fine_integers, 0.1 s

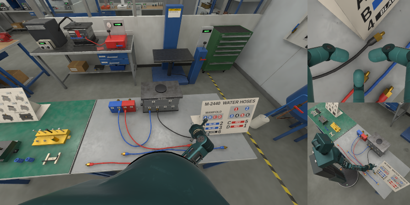R 464 -225 96, 37 -28 -89, -84 -51 -19, 35, tips 0 -26 136, 22 13 137, -22 13 137. Base. Camera 104 17 819, 61 14 -78, 22 -98 0
46393,-22499,9550,25848,-15255,7266,3450,0,-2578,13633,2212,1277,13669,-2194,1266,13675,0,0,0

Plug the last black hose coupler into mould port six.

43906,-27433,8462,24397,-13792,6153,3453,0,-2574,13632,2180,1316,13677,-2253,1354,13716,1,0,1
